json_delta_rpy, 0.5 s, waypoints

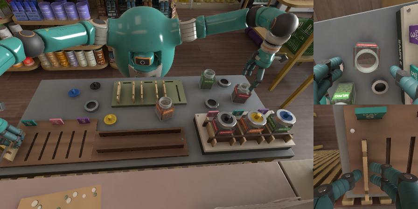R 608 -493 49, 1 1 -100, 1 100 1, 12, tips 0 -15 145, 12 14 146, -12 14 147. L 426 438 128, 1 -1 -100, 97 -26 1, 82, tips 0 50 145, 12 -49 147, -12 -49 147. Base. Camera 916 -33 595, -63 9 -77, 10 99 4

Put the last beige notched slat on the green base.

{"right": {"position": {"x": 0.1, "y": 0.7, "z": -0.3}, "grip": 0.03, "thumb": {"thumb_x": 0.0, "thumb_y": 4.0, "thumb_z": 0.0}, "index": {"index_x": 0.0, "index_y": -4.0, "index_z": 0.0}, "middle": {"middle_x": 0.0, "middle_y": -5.0, "middle_z": 0.0}}, "left": {"position": {"x": 0.1, "y": 0.0, "z": -0.3}, "grip": 0.66, "thumb": {"thumb_x": 0.0, "thumb_y": 0.0, "thumb_z": 0.1}, "index": {"index_x": 0.0, "index_y": -0.4, "index_z": 0.0}, "middle": {"middle_x": 0.0, "middle_y": -0.4, "middle_z": 0.0}}, "base": {"forward": -0.2, "left": -0.2, "turn_left": 0.0}}
